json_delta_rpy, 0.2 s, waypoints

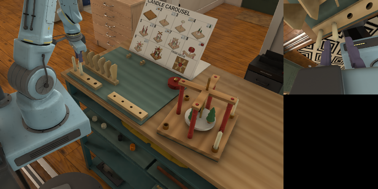R 301 225 122, 0 -1 -100, -7 -100 1, 30. Base. Camera -30 -710 710, 45 61 -65, 81 -59 1

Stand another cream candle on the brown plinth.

{"arm": {"position": {"x": 0.1, "y": -0.1, "z": -24.0}, "rotation": {"roll": 0.3, "pitch": 0.4, "yaw": 0.0}}}
